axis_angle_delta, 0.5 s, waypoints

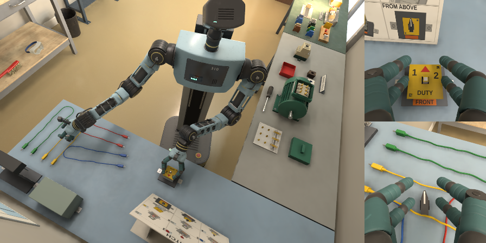R 427 -666 66, 8 -70 -71, -99 -11 -1, 34, tips 19 -25 131, 19 25 131, -19 25 131, -19 -25 131. L 533 -74 85, 72 -22 -66, -27 -96 2, 41, tips 19 28 131, 19 -29 131, -19 -33 131, -19 33 131. Base. Camera 869 -59 1119, -53 -1 -85, -17 98 10

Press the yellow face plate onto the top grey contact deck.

right position: 0.0 0.0 0.0; gripper: 3.4; index: 0.0 0.0 0.0; middle: 0.0 0.0 0.0; ring: 0.0 -0.1 0.0
left position: -0.1 0.0 -1.5; rotation: 0.32 0.95 0.07 0.2; thumb: 0.0 0.1 0.0; index: 0.0 0.0 0.0; middle: 0.0 3.8 -1.5; ring: 0.0 -4.1 -1.6
base: 0.0 0.0 0.0
